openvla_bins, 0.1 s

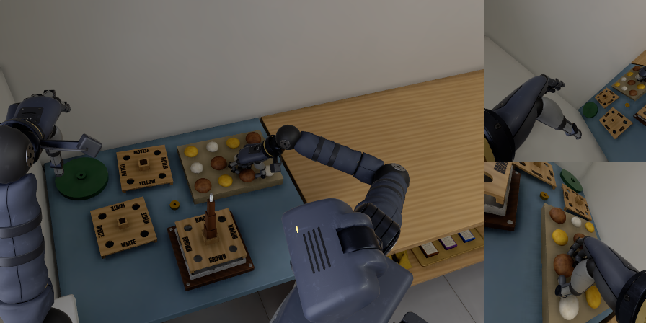R 15 46 1487, -6 64 77, -98 -19 8, 29, tips 16 16 108, 16 76 109, 6 44 64, -10 41 57, -21 40 52. L -312 -40 797, -10 34 93, 8 94 -34, 96, tips 15 12 123, 21 -106 124, 4 -106 125, -13 -107 122, -28 -104 102. Base. Camera 1199, 7 -64 -77

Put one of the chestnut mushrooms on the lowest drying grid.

128 123 120 128 128 127 37 128 128 128 128 128 128 128 128 128 128 128 128 128 128 128 128 128 128 128 128 128 255 128 128 128 128 128 128 128 128 128 128 128 128 128 128 128 128 128 128
